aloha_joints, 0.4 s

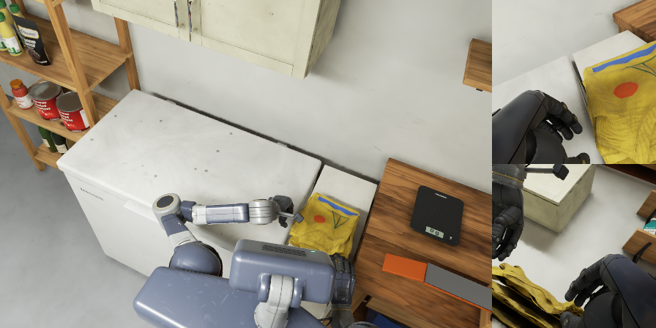R joints 73 -51 -27 120 88 -79 -111, 398 -94 65, 85 38 -36, 33 15 93, 13, tips 15 34 124, 21 62 125, 4 63 125, -13 60 122, -28 62 109. L joints 45 69 -78 121 42 -86 77, 463 93 87, 8 -26 -96, -99 -10 -5, 25, tips 15 -27 124, 21 -67 125, 4 -67 126, -13 -68 122, -28 -69 109. Torso joints 508. Base. Camera -236 -25 1211, 59 24 -77, 44 -90 5
[0.784, 1.212, -1.365, 2.118, 0.731, -1.505, 1.349, 0.26, 0.015, -0.027, 0.124, 0.021, -0.067, 0.125, 0.004, -0.067, 0.126, -0.013, -0.068, 0.122, -0.028, -0.069, 0.109, 1.283, -0.892, -0.478, 2.089, 1.544, -1.375, -1.940, 0.14, 0.015, 0.034, 0.124, 0.021, 0.062, 0.125, 0.004, 0.063, 0.125, -0.013, 0.060, 0.122, -0.028, 0.062, 0.109, 0.508, 0.000, 0.000, 0.000]

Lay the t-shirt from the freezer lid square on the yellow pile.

[0.785, 1.210, -1.367, 2.118, 0.729, -1.503, 1.350, 0.26, 0.015, -0.027, 0.124, 0.021, -0.066, 0.125, 0.004, -0.067, 0.125, -0.013, -0.068, 0.122, -0.028, -0.069, 0.109, 1.281, -0.938, -0.396, 2.128, 1.571, -1.455, -1.944, 0.16, 0.015, 0.031, 0.125, 0.021, 0.061, 0.125, 0.004, 0.063, 0.125, -0.013, 0.063, 0.122, -0.028, 0.065, 0.109, 0.509, 0.000, 0.000, 0.000]
